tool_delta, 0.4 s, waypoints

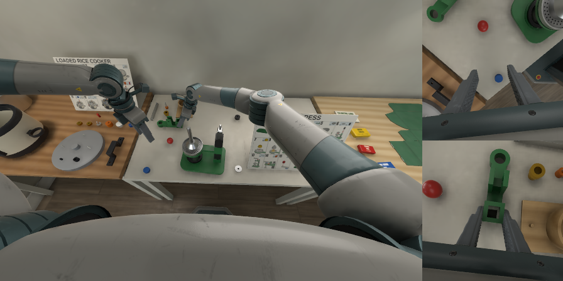R -189 669 549, -45 89 3, 7 0 100, 36. L -280 500 341, 1 100 -1, 80 -1 -60, 58. Base. Camera 702, 0 85 53, 100 0 0

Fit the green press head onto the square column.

R506468411500501501490 L500500500500500500500 B500500500
